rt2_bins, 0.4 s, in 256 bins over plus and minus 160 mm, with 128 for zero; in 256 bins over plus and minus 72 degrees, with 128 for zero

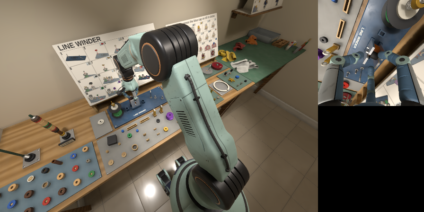R 539 55 120, 0 0 -100, 100 -1 0, 40, tips 0 -28 147, 24 14 146, -24 14 146. Base. Camera 37 171 669, 50 -32 -80, -53 -85 0

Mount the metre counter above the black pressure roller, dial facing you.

0 99 155 134 128 128 116 116 128 113 128 141 136 128 115 135 128 128 128 128
